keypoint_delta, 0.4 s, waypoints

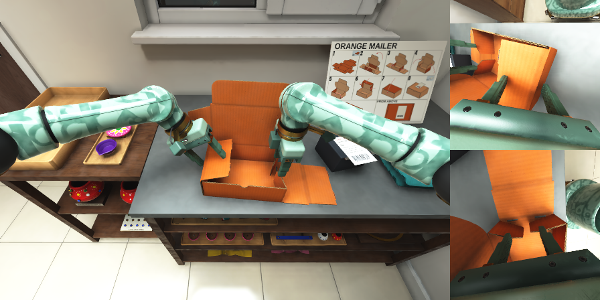R 158 447 351, 0 100 1, 0 1 -100, 56. L -42 442 367, 53 85 -5, -84 53 7, 70. Base. Head 2 48. Camera 1291, 0 74 67, 100 0 0

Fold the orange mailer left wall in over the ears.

R501510502501501502501499493 L515510498484502501483518501 B500500500
